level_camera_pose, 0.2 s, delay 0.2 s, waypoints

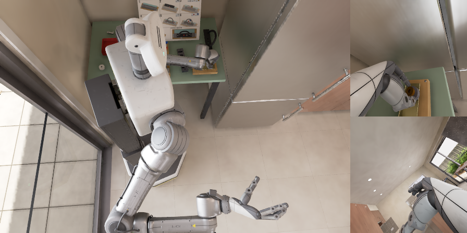R 354 794 24, 79 -14 60, 52 -37 -77, 104, tips 9 -10 133, 25 112 135, 7 113 135, -11 113 131. L 270 1205 847, -1 100 2, -79 0 -61, 16, tips 15 -28 134, 16 -74 135, 7 -47 74, -11 -46 65. Base. Camera 1263, 2 93 36, 100 -2 0
R588698256579486560552463423104t500500500i500500500m500500500r500500500 L568801462499600502421500439016t500500500i500500500m500500500r500500500 B500500500

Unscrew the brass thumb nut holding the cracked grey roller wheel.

L568801462500600500404500527015t500501500m500501504r500502506
